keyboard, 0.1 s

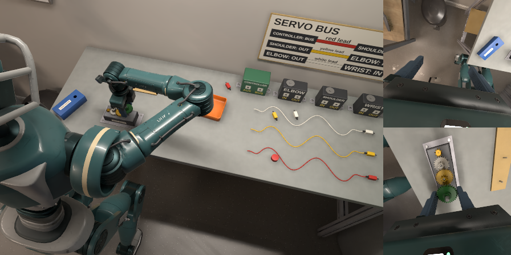R -239 944 621, -1 100 0, 23 0 97, 47. L -741 763 714, 0 100 0, 97 0 -24, 110. Base. Camera 1031, 1 87 50, 100 -1 0

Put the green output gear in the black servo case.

R> f3 x10
